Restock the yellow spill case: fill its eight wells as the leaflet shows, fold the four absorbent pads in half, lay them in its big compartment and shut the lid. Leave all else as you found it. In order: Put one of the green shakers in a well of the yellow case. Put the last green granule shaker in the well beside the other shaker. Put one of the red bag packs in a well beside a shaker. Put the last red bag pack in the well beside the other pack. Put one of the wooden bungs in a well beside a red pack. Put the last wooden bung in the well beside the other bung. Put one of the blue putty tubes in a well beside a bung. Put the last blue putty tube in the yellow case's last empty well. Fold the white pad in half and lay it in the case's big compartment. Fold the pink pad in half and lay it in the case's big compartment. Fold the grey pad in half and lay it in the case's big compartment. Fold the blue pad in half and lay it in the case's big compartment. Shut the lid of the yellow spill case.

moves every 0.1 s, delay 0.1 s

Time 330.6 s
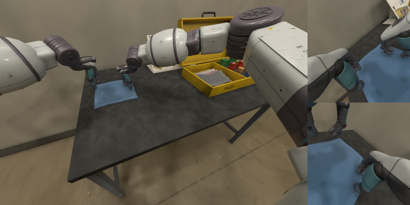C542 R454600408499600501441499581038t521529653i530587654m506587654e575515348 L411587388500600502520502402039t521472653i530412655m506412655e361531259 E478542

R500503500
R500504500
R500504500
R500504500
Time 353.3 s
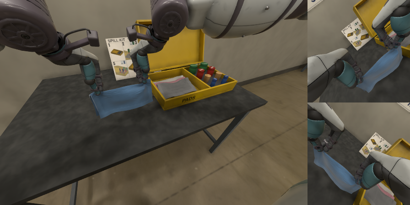C542 R487555351500600500443500582000t520548652i531560654m505562653e618493324 L446557333500600499519500402000t521457653i529439654m505444653e354513244 E478542

hold
hold
hold
hold
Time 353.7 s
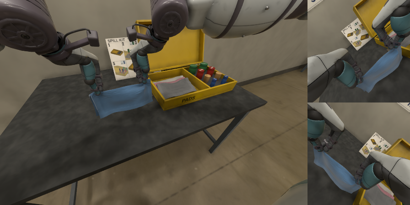C542 R487555351501600500443500582000t520548652i531560654m505562653e618493324 L446557333500600500519500402000t521457653i529439654m505444653e354513244 E478542

R506500498 L506500498
R512499495 L512499495
R523498492 L523498492
R531497489 L532497489
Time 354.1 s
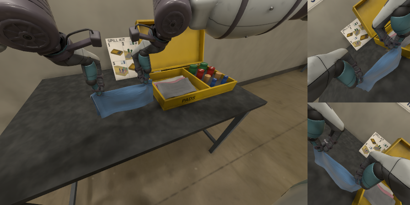C542 R490555350501600500443500582000t520548652i531560654m505562653e621493323 L449557332500600500519499402000t521457653i529439654m505444653e355513245 E478542

R536497488 L537498488e517487523
R537498488 L538498489
R539499493 L539499493
R541499499 L541500498
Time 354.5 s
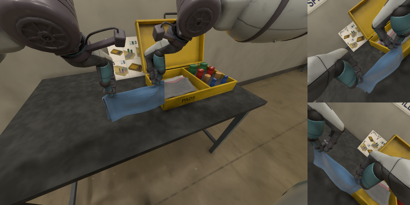C542 R503554345500600501443500582000t520548652i531560654m505562653e634499314 L463556327500600500519500402000t521457653i529439654m505444653e361508254 E478542

R544501507 L545501506e533491538
R547502512 L548502512e538488539
R549502514 L549502515
R549502514 L549502514
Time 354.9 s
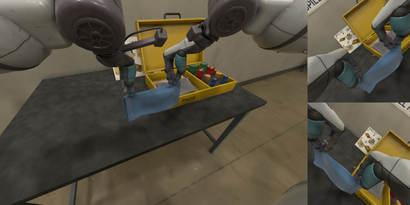C542 R522554348500600500443500582000t520548652i531560654m505562653e650512303 L481556329500600500519500402000t521457653i529439654m505444653e375504270 E478542

R548502514 L548501513e543495534
R547501514 L547501514e543493530
R546501514 L546502514e543494527
R544502514 L544502514
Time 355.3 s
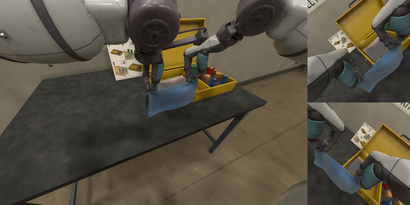C542 R542555354500600500443500582000t520548652i531560654m505562653e661527290 L501557335500600499519499402000t521457653i529440654m505444653e393502284 E478542

R540503514 L540502514
R535503514 L536503515
R533503515 L533503515e532500515
R532503515 L531504515e532499513
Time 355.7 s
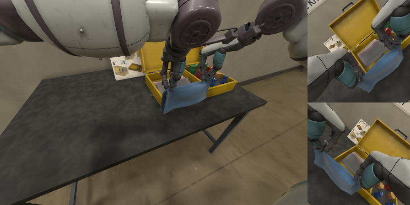C542 R559556359500600500443500582000t520548652i531560654m505562653e666538280 L518558341500600499519499402000t521457653i529440654m505444653e409501294 E478542

R529504516 L528504515e527501511
R523506517 L524506516e524504510
R512509519 L512508519e514507507
R502510521 L502510522e503509504
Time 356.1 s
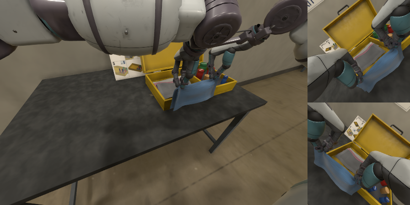C542 R571558366500600500443500582000t520548652i531560654m505562653e667543276 L530560348499600499519499402000t521457653i529440654m505444653e421502299 E478542

R495511523 L494511523e498509502
R493512523 L492512523e496508501
R492513522 L492513522
R492514521 L492513522
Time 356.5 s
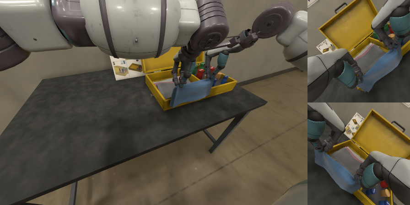C542 R570562375501600500443501582000t520548652i531560654m505562653e666539280 L530565357500600499519499402000t521457653i529440654m505444653e423505301 E478542

R492514521 L491514522
R491515521 L490515521
R491514521 L491514521e496509501
R491513521 L491513521e497507501
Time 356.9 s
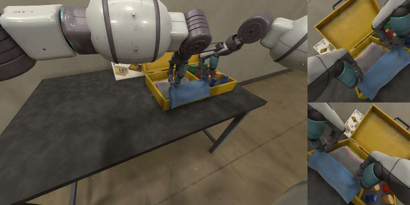C542 R567568384501600499443501582000t520548652i531560654m505562653e663533286 L526570366500600499519499402000t521457653i529440654m505444653e422510301 E478542

R492512521 L491512521e497508500
R491511521 L491511521e498509501
R491510521e490490516 L491510521e499508501
R491510521 L491510521e499507501
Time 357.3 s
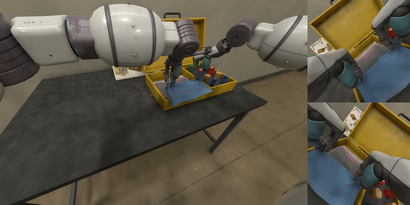C542 R563573393501600499443501582000t520548652i531560654m505562653e659527293 L522576375500600499519499402000t521457653i529440654m505444653e421514302 E478542

R492512520 L491512520
R492510520 L491510520t504466486
R493511518 L492510518
R493511516 L493510517i500522490
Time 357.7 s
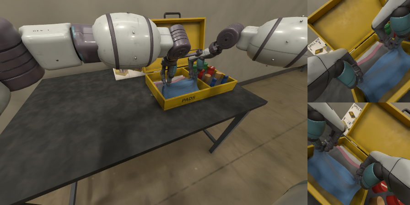C542 R559577402501600500443501582000t520548652i531560654m505562653e654524299 L518580384500600499519499402000t521457653i529439654m505444653e421517303 E478542

R494510516 L493510516
R494510515 L494511515e501506501
R494511513 L495510513t504465486i500522489e502504501
R495510512 L495509512
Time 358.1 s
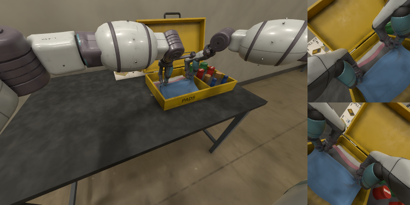C542 R557582409501600500443501582000t520548652i531560654m505562653e650521305 L516584390500600499519499402000t521457653i529440654m504444653e422520303 E478542

R496510510 L495510510
R496509510 L496510509
R497506508 L497507507t504466485
R498504505 L498504505i499523489
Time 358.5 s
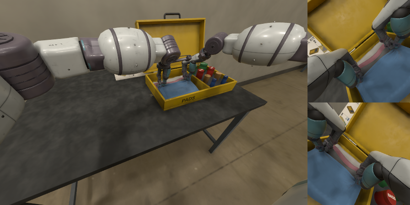C542 R554587413501600500443501582000t520548652i531560654m505562653e646520309 L514589395500600499519499402000t521456653i529439654m504443653e423524304 E478542

R499502502 L499502503
hold
L499500500
hold
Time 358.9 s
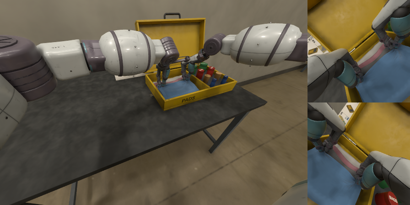C542 R554588415501600500443501582000t520548652i531560654m505562653e645519310 L513590397500600500519500402000t522457653i530440654m504444653e423525304 E478542

hold
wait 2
R499500500
hold
hold
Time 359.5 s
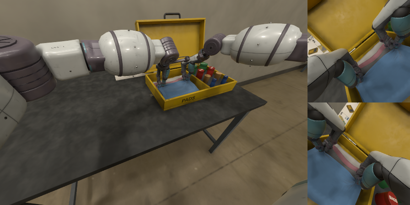C542 R554588415501600500443500582000t520548652i531560654m505562653e645519310 L513590396500600500519500402000t522457653i530440654m504444653e422525304 E478542

hold
Rt505529488i498483492m502493497 Lt503469488i498519491m502504497
Rt503513494i499498497m501503499 Lt501484494i499503497m501494499
Rt502494500i500514501m501515501 Lt500502499i500486500m500484501
Rt501487501i500520501m500515501 Lt499509500i499481501m500484501
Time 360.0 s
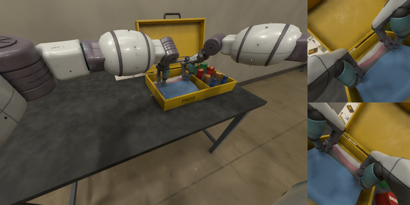C542 R554588415501600500443500582000t520548652i530561654m506563653e645519310 L513590396500600500519500402000t522456653i530439654m505442653e423525304 E478542

Rt500482502i500520501m500516501 Lt499512501i500480500m501481502
Rt500489502m500508501 Li500488500
Ri500503500m500503500 Lt500503501i500497500m501493501
Rt500501500 Lm500499500
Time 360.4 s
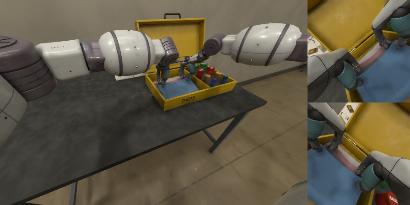C542 R554588415501600500443500582026t521535653i530581654m506581654e645519310 L513590396500600500519500402025t521465653i530418654m506421654e423525304 E478542

Rt500501500m500499500 L500499500i500502500
Ri500499500 Lt500499500
hold
hold
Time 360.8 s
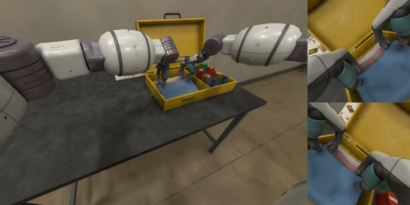C542 R554588415501600500443500582025t522535653i530581654m506581654e645519310 L513590396500600500519500402025t521465654i530419654m506419654e423524304 E478542

R500499500
hold
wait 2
R500496500e501505500 L500496500
R500492499e502502498 L501491499
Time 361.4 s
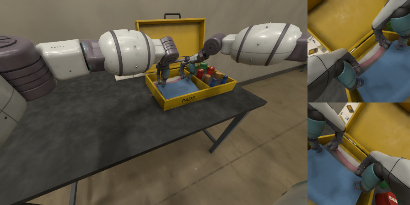C542 R554587415501600500443500582025t522535653i530581654m506581654e645519310 L513590396500600500519500402025t521465654i530419654m506419654e423524304 E478542

R501488499e501500499 L501486499
R500484499e501496498 L501484499
R500481499 L500482499
R500480499 L500482498
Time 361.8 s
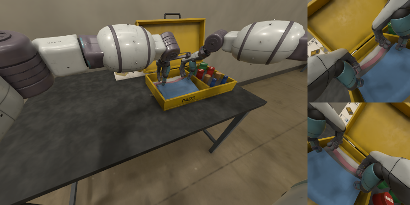C542 R554583414501600500443500582025t522535653i530581654m506581654e646520309 L513585396500600500519500402025t521465654i530419654m506419654e423522304 E478542

R501477499 L500476499e500486498
R501474499 L501474498e500483497
R501476498 L501476498e502484498
R500481499 L501482499
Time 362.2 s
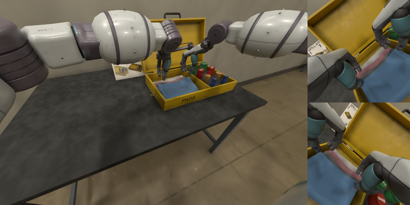C542 R554573414501600500443500582025t522535653i530581654m506581654e646517308 L513575396500600500519500402025t521465654i530419654m506419654e423516303 E478542

R500490500 L501489500
hold
hold
hold
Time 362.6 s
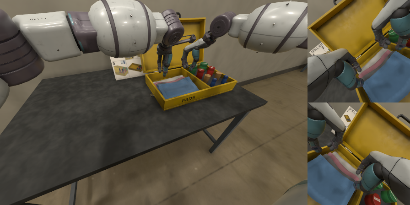C542 R554568413501600500443500582025t522535653i530581654m506581654e646516308 L514570395500600500519500402025t521465654i530419654m506419654e423513303 E478542

E500497
E497481
E493455
E489430
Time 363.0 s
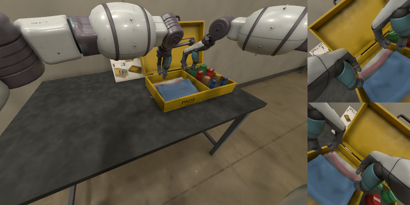C540 R553568413501600500442500582025t522535653i530581654m506581654e646517309 L513571395500600500519500402025t521465654i530419654m506419654e423514302 E478540

E488423
E491440
hold
hold
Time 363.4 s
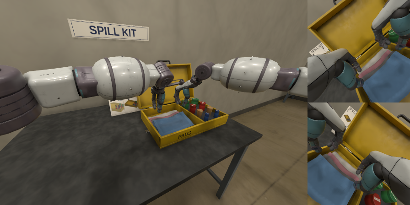C523 R545575413501600500439500579025t522535653i530581654m506581654e642523313 L506577393500600500524500403025t521465654i530419654m506419654e420520296 E475524

hold
hold
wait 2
R499495502501501501500i500501500 L497499496m500499500
R499488504502502502500 L494498491t500504499i500496500m500496500
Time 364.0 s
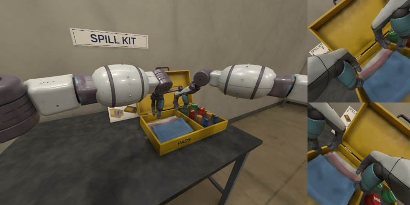C522 R544576413501600500438500579025t522535653i530581654m506581654e642524313 L505578393500600500524500403025t521465654i530419654m506419654e419521296 E475522

R497477508504504503500 L489495483t500507499i500493500m500492500
R496468512505506503500 L485493476t500510500i500490500m500490500
R496462514506507504500 L481492471t500511500i500489500m500489500
R496459516507508504500 L480492469t500512500i500489500m500489500e472490484
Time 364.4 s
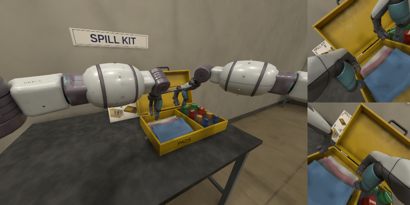C522 R543567417497600505443494582025t522535653i530581654m506581654e641522313 L501576387500600500524500403038t521471653i530413654m506412654e412520293 E475522

R496459517507508504500 L480492468t500509500i500492500m500492500
R495458517507507504500e493489504 L480491467i500495500
R494460518507506504500e492491505 L477494467
R492461520508504504500e491489505 L475494469
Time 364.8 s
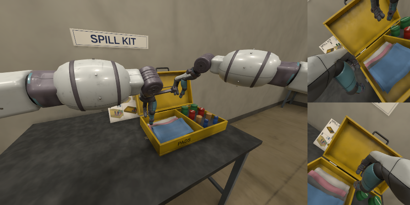C522 R541550424492599515453483587025t522535653i530581655m506581654e639517314 L493573374500600501524501403060t521482653i530402654m506401654e400517286 E475522

R491461523509502504500e490490506 L471495470
R490461524509501504500 L468497469
R491461525508501504500 L464499469e464499470
R490461525508500504500 L463500470e464501468
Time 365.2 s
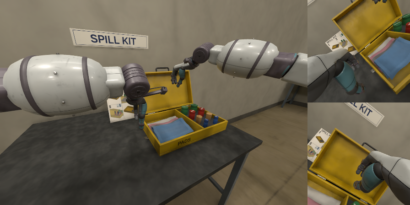C522 R538534434487596526458471586025t522535653i530581655m506581654e635513317 L481571360500600501524501403061t521483653i530401654m506401654e387516276 E475522

R490462525509500504500 L462500471e466501467
R490464525509500503500 L462502470e467502465
R490462525509500504500 L462500471
R490466525508500504500 L462501470
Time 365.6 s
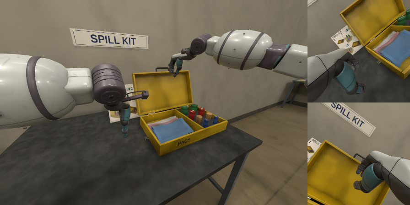C522 R533517445482591537460459582025t522535653i530581655m506581654e628507320 L466571348500600501524501403062t521483653i530401654m506401654e372516261 E475522

R489471527507500503500 L462499471e470506460
R488478528506501502500 L462500471e472504458
R488485529505501502500 L462501471e475504457
R487488529505500502500 L462501470e475507454
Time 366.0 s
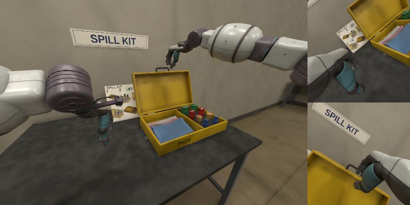C522 R528504456478587545462450578025t521535653i530581655m506581654e619503325 L450571335500600500524500403062t521483653i530401654m506401654e359519244 E475522

R487492529504500502500 L463500470e476508452
R487492528504501502500 L463499471e478507450
R488495526504501501500 L462500471e481507449
R490501522503500501500 L462500470e484509449
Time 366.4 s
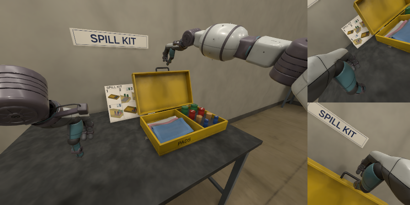C522 R523500468475584549463445575025t521535653i530581655m506581654e607501331 L434571323500600500524500403062t521483653i530401654m506401654e350522224 E475522

R492507518 L465499472e487509451
R495512514 L470500476e489509455
R497512509 L477501483
R498507505 L486500489
